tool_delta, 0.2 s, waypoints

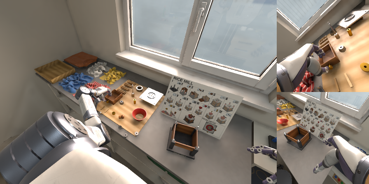R 473 532 138, -42 90 9, 21 0 98, 96, tips 15 -12 123, 21 106 124, 4 106 125, -13 107 122, -28 104 102. L -244 673 641, 16 96 23, -55 28 -79, 42, tips 15 -18 124, 24 -75 125, 6 -75 125, -10 -40 66, -21 -39 59. Base. Camera 753, 0 69 72, 100 0 0

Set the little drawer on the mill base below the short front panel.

R501500500t500500500i500500500r500500500l500500500 L500503510492500500499t500500500r500500500l501500499 B500500500
